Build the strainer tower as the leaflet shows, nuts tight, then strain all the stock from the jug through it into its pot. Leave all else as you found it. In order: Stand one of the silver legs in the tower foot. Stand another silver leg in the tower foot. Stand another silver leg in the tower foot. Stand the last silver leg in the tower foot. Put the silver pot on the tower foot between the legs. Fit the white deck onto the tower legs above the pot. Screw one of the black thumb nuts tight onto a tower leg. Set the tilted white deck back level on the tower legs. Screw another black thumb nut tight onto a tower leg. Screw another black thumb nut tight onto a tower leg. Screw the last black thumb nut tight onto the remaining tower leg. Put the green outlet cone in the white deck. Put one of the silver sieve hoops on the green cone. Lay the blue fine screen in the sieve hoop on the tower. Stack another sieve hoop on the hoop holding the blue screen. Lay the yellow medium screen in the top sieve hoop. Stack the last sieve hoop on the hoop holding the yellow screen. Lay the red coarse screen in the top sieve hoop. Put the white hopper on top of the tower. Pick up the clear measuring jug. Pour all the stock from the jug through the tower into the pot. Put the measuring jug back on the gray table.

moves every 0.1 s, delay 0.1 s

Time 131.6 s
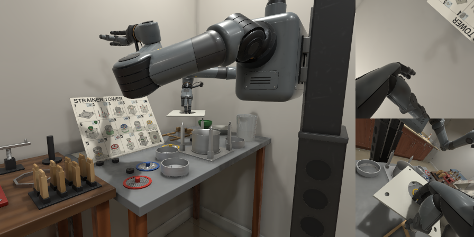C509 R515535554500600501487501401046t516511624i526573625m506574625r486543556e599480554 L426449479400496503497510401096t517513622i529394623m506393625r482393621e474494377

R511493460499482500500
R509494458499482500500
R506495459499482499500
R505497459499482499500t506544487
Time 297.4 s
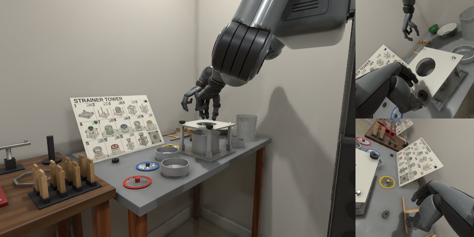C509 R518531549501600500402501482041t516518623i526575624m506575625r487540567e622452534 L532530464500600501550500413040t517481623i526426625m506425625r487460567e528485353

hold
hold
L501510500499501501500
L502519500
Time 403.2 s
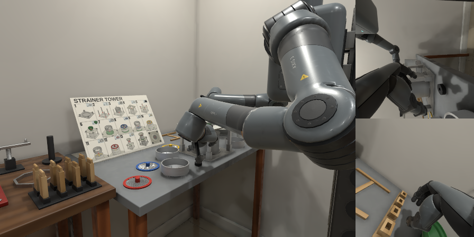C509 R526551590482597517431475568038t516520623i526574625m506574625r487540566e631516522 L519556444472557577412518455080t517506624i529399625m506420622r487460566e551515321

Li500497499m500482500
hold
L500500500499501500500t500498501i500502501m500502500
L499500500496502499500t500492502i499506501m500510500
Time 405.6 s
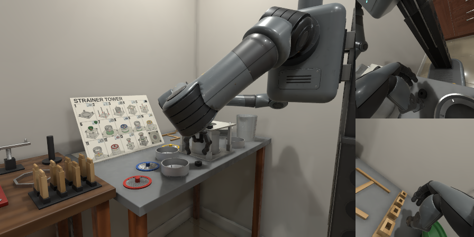C509 R526551590482597517431475568038t516520623i526574625m506574625r487540566e631516522 L517562447501600500401501487046t517485624i526422625m506422625r487460567e505513361

L500500500
hold
hold
L505502501500496500500
L509505502500492500500
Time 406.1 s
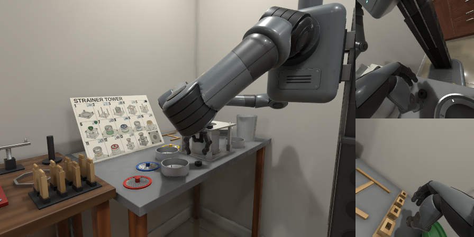C509 R526551590482597517431475568038t516520623i526574625m506574625r487540566e631516522 L518562448500600500401500486046t517485624i526422625m506422625r487460567e505513361

L508512502500492501500
L504519501500494501500
L502521500500496500500
L500518500
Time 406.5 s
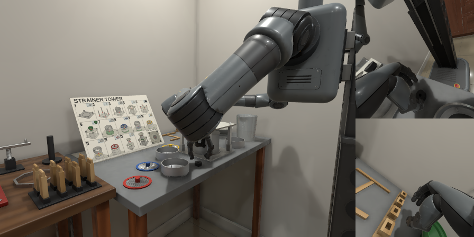C509 R526551590482597517431475568038t516520623i526574625m506574625r487540566e631516522 L520568448500600499403500476046t517485624i526422625m506422625r487460567e507515359

L500511500501500500500
hold
hold
hold
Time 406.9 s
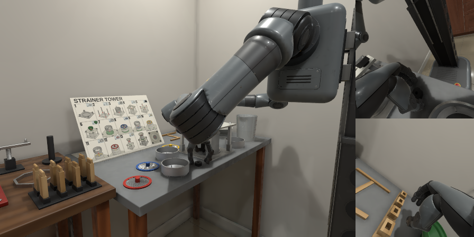C509 R526551590482597517431475568038t516520623i526574625m506574625r487540566e631516522 L520572448500600500403500475046t517485624i526422625m506422625r487460567e509517359

L500501500
L500503500
L500505500
L500505500
L500505500
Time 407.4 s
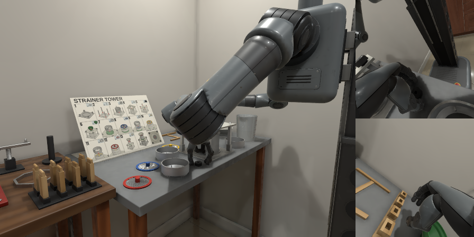C509 R526551590482597517431475568038t516520623i526574625m506574625r487540566e631516522 L520573448500600500403500475046t517485624i526422625m506422625r487460567e509517359

L500505500
L500500500
Lt499499500
hold
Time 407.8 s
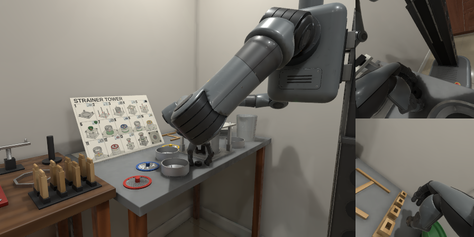C509 R526551590482597518431475568038t516520623i526574625m506574625r487540566e631516522 L521574448500600500403500475046t517485624i526422625m506422624r487460567e509517359

hold
hold
hold
L500499500
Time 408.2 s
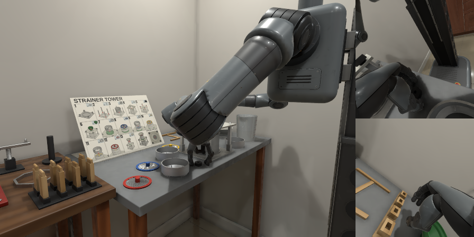C509 R526551590482597517431475568038t516520623i526574625m506574625r487540566e631516522 L520574448500600500403500475046t517484624i526422625m506422624r487460567e509517359

L500498500
hold
hold
hold
L499500499t500494500i499505500m500505500
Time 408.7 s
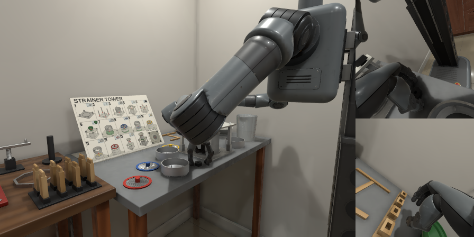C509 R526551590482597517431475568038t516520623i526574625m506574625r487540566e631516522 L520574448500600500403500475046t516484624i526422625m506422625r487460567e509517359

L498500499t500489500i499511500m500511500
Lt500488500i499512500m500512500
Lt501498500i500501500m500501500
Lt501493498i500503499m500503499r500500498
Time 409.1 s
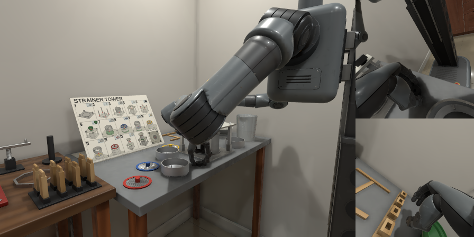C509 R526551590482597517431475568038t516520623i526574625m506574625r487540566e631516522 L520574448500600500403500475026t516474624i525433625m506432625r487460567e509517359

Lt501488497i500504499m500505498r500500497
Lt501484496i499508498m500509497r500500497
Lt501487497r500500497
Li499507499r500500497
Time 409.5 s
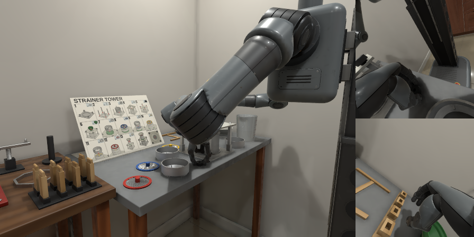C509 R526551590482597517431475568038t516520623i526574625m506574625r487540566e631516522 L520574448500600500403500475022t517471623i525433624m506432624r487460564e509517359

Lr500500497
Lr500500497
Lt501487496m500507498r500500497
hold
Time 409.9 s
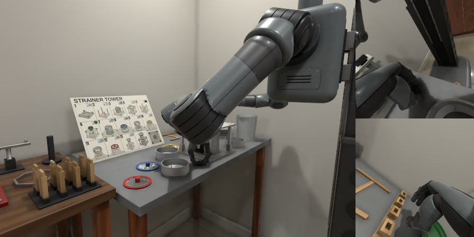C509 R526551590482597517431475568038t516520623i526574625m506574625r487540566e631516522 L520574448500600500403500475022t517472623i525434625m506432624r487460560e509517359

Lr500499497
hold
hold
L500491500t502487497r500499499
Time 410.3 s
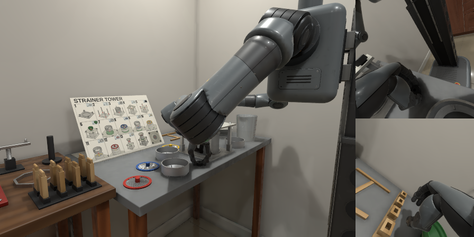C509 R526551590482597517431475568038t516520623i526574625m506574625r487540566e631516522 L520574448500600500403500475022t517471623i525434625m506432624r487459557e509517359

L500480500
L500470500
L501464501500499500500
L500457502499494500500
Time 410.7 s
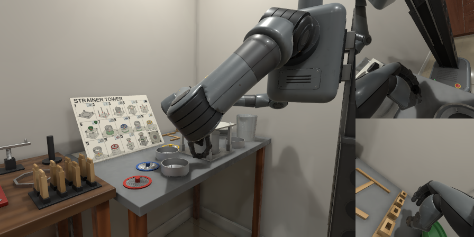C509 R526551590482597517431475568038t516520623i526574625m506574625r487540566e631516522 L520564448500600501403500475022t517471623i525434625m506432624r487458557e507515358

L500452503499489500500
L501450507500486500500
L503451511500484500500
L505457515500484500500
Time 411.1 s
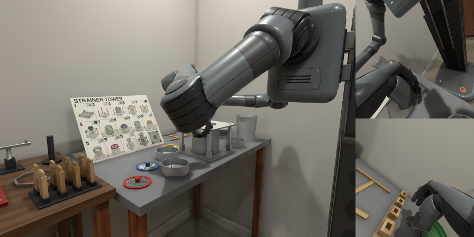C509 R526551590482597517431475568038t516520623i526574625m506574625r487540566e631516522 L520542450500600500409500459022t517471623i525434625m506433624r487458557e504510357

L507465520500485500500
L510479525500487500500
L514490531500487500500
L519501536500486501500
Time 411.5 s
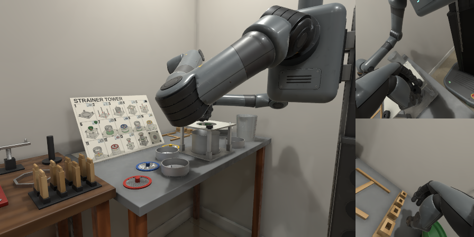C509 R526551590482597518431475568038t516520623i526574625m506574625r487540566e631516522 L524529460500600500420500440022t517471623i525434625m506433624r487458556e501508362

L524508540500484501500
L529511540500483501500
L533512539501482501500e511517532
L536509536501482501500e514518533
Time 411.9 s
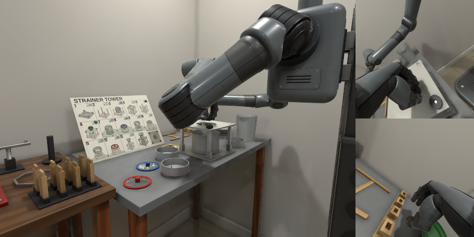C509 R526551590482597518431475568038t516520623i526574625m506574625r487540566e631516522 L535532477500600499437499423022t517471623i525434625m506433624r487458556e501512376

L539503533501482501500e515515534
L538498528501484501500
L533494522501486501500
L525497514501490501500
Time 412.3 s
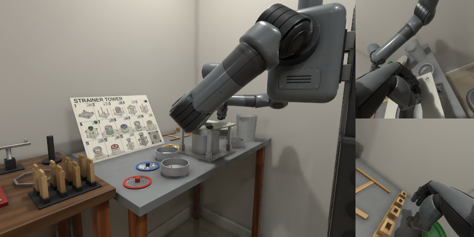C509 R526551590482597517431475568038t516520623i526574625m506574625r487540566e631516522 L551532490500600499458500409022t517471623i525434625m506433624r487458557e507518391

L517500508501493500500
L509502503501496500500
hold
hold
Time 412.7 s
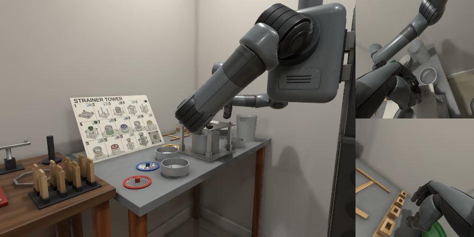C509 R526551590482597517431475568038t516520623i526574625m506574625r487540566e631516522 L558532494500600500467500406022t517471623i525434625m506433624r487458557e511520397

hold
hold
L505501495
L510503491
L510504492
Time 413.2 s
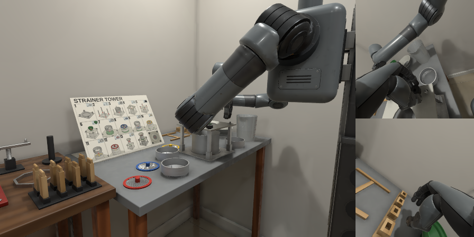C509 R526551590482597517431475568038t516520623i526574625m506574625r487540566e631516522 L559532493500600500467500406022t517471623i525434625m506433624r487458556e511520397

L508505494
hold
hold
L500500500
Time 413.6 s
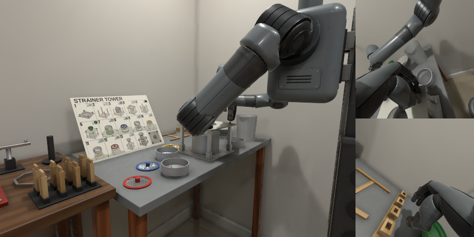C509 R526551590482597517431475568038t516520623i526574625m506574625r487540566e631516522 L562534490500600501467501406022t517471623i525434625m506433624r487458556e512522395

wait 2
L501502501
L501503502
L501503502
L500502502
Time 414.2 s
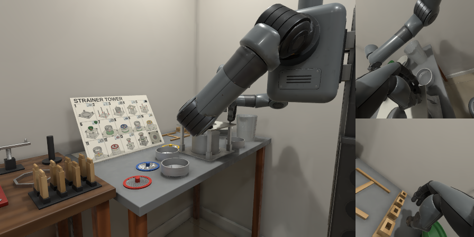C509 R526551590482597517431475568038t516520623i526574625m506574625r487540566e631516522 L562535491500600500467500406022t517471623i525434625m506433624r487458556e512522396

L500502501
L500502501
L499503502
L500500500
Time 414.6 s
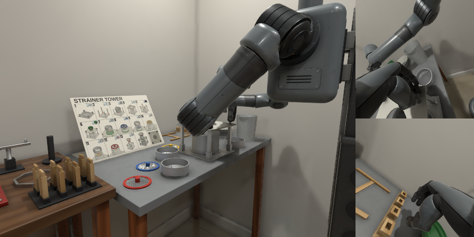C509 R526551590482597518431475568038t516520623i526574625m506574625r487540566e631516522 L562535491500600501467501406022t517471623i525434625m506433624r487458556e513522396

hold
hold
hold
hold
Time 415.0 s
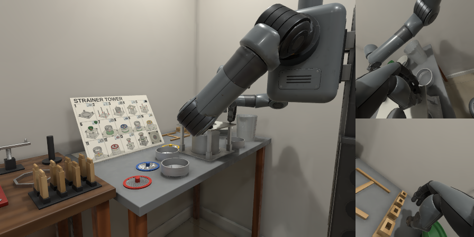C509 R526551590482597517431475568038t516520623i526574625m506574625r487540566e631516522 L562535491500600500467500406022t517472623i525434625m506433624r487458556e513522396

hold
L499499500
L500498500
hold
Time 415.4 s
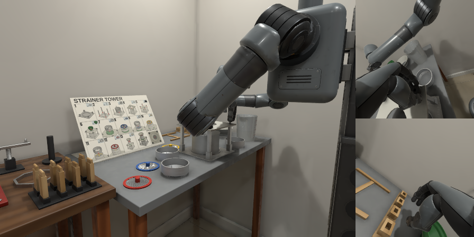C509 R526551590482597517431475568038t516520623i526574625m506574625r487540566e631516522 L562535491500600500467500406022t517472623i525434625m506433624r487458556e512522396

hold
Li500507497m500506498r500499500
hold
hold
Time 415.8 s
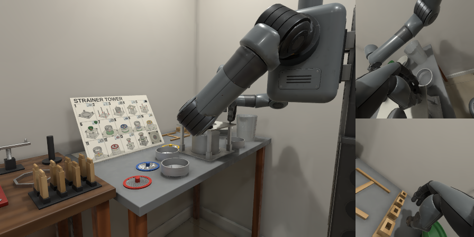C509 R526551590482597517431475568038t516520623i526574625m506574625r487540566e631516522 L562535491500600500467500406022t517472623i525434624m506433624r486457556e512522396

hold
L500500502
L501500504
hold
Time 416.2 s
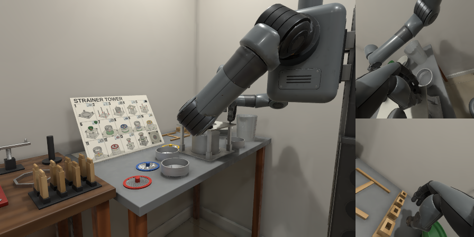C509 R526551590482597517431475568038t516520623i526574625m506574625r487540566e631516522 L562535492500600500467500406022t517472623i525434624m506433624r486457556e512522396

L501500501
hold
hold
hold
hold
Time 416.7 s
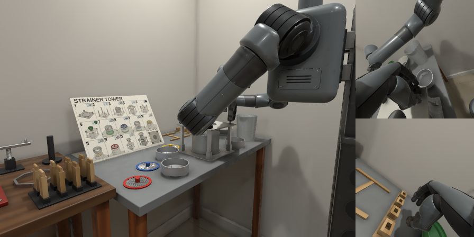C509 R526551590482597517431475568038t516520623i526574625m506574625r487540566e631516522 L563535493500600500467500406022t517472623i525434624m506433624r486457556e513522397

L499502498
L499503497
L499504497
L499504497
hold
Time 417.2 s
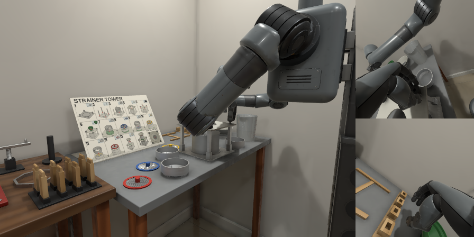C509 R526551590482597517431475568038t516520623i526574625m506574625r487540566e631516522 L562536492500600501467501406022t517471623i525434624m506433624r486457556e513522396

hold
L499503499
hold
hold
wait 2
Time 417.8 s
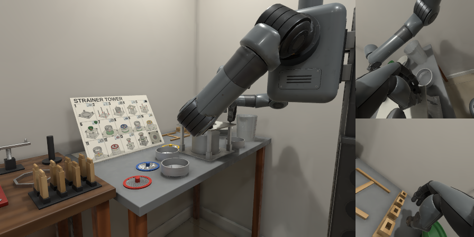C509 R526551590482597517431475568038t516520623i526574625m506574625r487540566e631516522 L562536491500600501467501406022t517471623i525434624m506432624r486457556e513522396

hold
L500502500
L499501500
L499500500
L500500500
L501499500
L502499499
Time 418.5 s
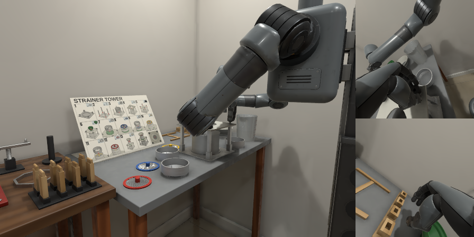C509 R526551590482597517431475568038t516520623i526574625m506574625r487540566e631516522 L562535491500600500467500406022t517471623i525434624m506432624r486457556e512522396

L501500499
L500502499
hold
L500502500
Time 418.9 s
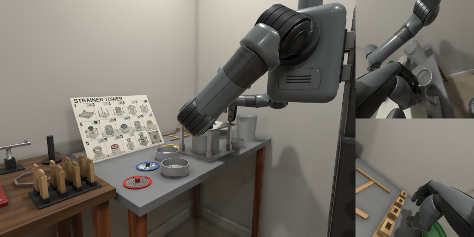C509 R526551590482597517431475568038t516520623i526574625m506574625r487540566e631516522 L563535491500600501467501406022t517471623i525434624m506432624r486457556e513522396

hold
L498501500
L497500499
L498500500
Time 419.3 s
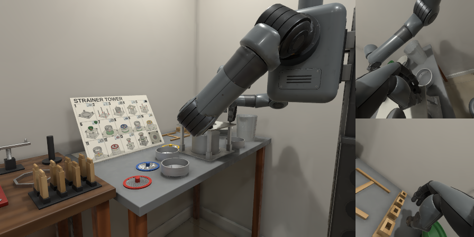C509 R526551590482597517431475568038t516520623i526574625m506574625r487540566e631516522 L562535491500600501467501406022t517471623i525434624m506432624r486457556e513522396

L499499500
L499499501
L500500501
L501501501
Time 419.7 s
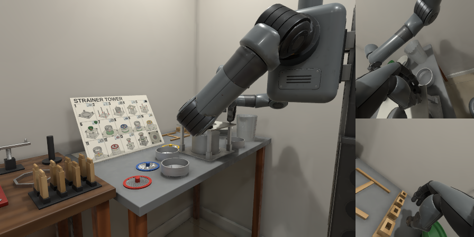C509 R526551590482597517431475568038t516520623i526574625m506574625r487540566e631516522 L562535491500600500467500406022t517471623i525434624m506432624r486457556e512522396

L501502500
hold
L500502499
hold
L500500500
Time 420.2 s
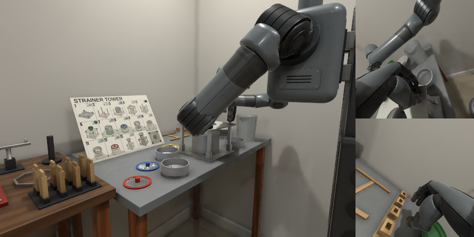C509 R526551590482597517431475568038t516520623i526574625m506574625r487540566e631516522 L562535491500600501467501406022t517471623i525434624m506432624r486457556e512522396

L501500501
hold
L501499501i500506499m500507498
L501499500
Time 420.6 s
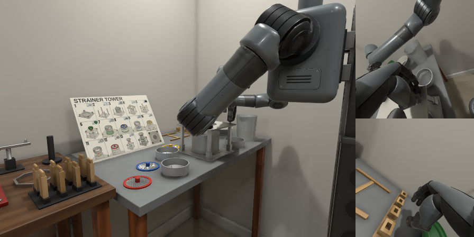C509 R526551590482597517431475568038t516520623i526574625m506574625r487540566e631516522 L562535492500600500467500406022t517471623i525434624m506432624r486457556e512522396

L501500500
L500501500
L500502500
hold
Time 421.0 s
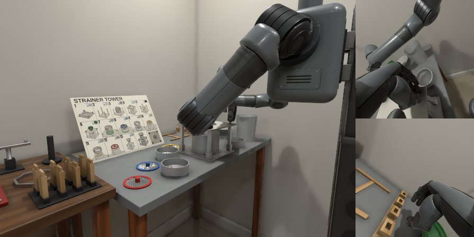C509 R526551590482597517431475568038t516520623i526574625m506574625r487540566e631516522 L562535492500600501467501406022t517471623i525434624m506432624r486457556e513522396

L499502499
hold
L500501500
L501500499
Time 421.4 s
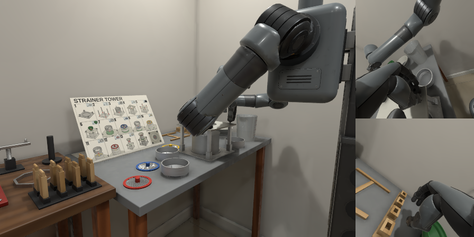C509 R526551590482597517431475568038t516520623i526574625m506574625r487540566e631516522 L562535492500600501467501406022t517471623i525434624m506432624r486457556e513522396

L501500499
L501499499
L501499498
L500500499
